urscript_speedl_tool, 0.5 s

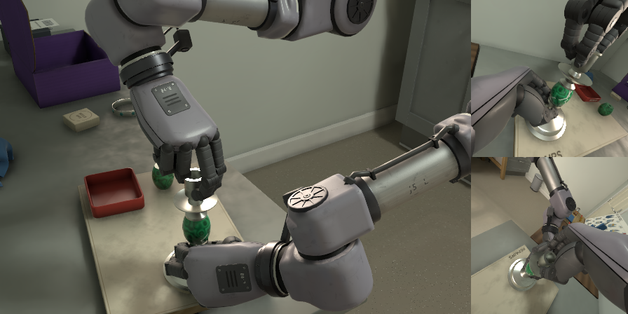R -54 393 584, 0 100 1, 67 1 -74, 27, tips 15 26 124, 23 70 125, 5 67 124, -12 42 57, -28 39 52. L -52 503 579, -32 50 80, 93 3 36, 16, tips 15 -30 123, 21 -57 125, 5 -64 126, -12 -43 56, -28 -40 51. Base. Camera 562, 0 52 85, 100 0 0

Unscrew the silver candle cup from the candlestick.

speedl(in_tool([0.000, 0.000, 0.000, -0.01, 0.00, 1.75]), a=5) # right
rq_move(197) # right
set_thumb([0.000, 0.011, 0.000]) # right
set_index([0.000, -0.017, 0.000]) # right
set_middle([0.000, -0.009, 0.002]) # right
set_ring([0.000, -0.004, 0.020]) # right
set_little([0.002, -0.004, 0.016]) # right
speedl(in_tool([0.000, 0.000, 0.000, 0.00, 0.00, 0.00]), a=5) # left
rq_move(253) # left
set_thumb([0.000, 0.000, 0.000]) # left
set_index([0.000, 0.000, 0.000]) # left
set_middle([0.000, 0.000, 0.000]) # left
set_ring([0.000, 0.000, 0.000]) # left
set_little([0.000, 0.000, 0.000]) # left
set_base([0.000, 0.000, 0.000])
